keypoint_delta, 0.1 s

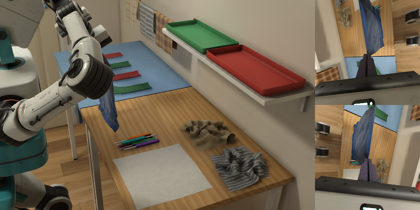R -161 510 1095, 35 88 32, 82 -45 35, 2. L -241 510 1284, 47 88 3, -82 46 -35, 2. Base. Camera 1554, 0 50 87, 100 0 0

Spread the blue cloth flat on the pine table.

R489488495509495503502498500 L490487496500501500507496503 B500500500
